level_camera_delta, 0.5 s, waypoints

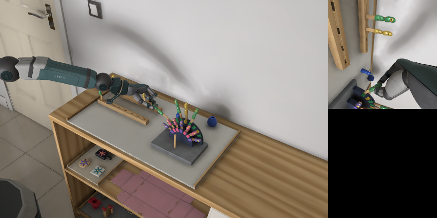R -42 949 1236, 71 52 -48, 58 -5 81, 3, tips 15 31 124, 16 53 126, 7 43 73. Base. Camera 1075, 0 62 79, 100 0 0

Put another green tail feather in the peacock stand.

R507511492500501500497t500504500i500500499m500500500 B500500500
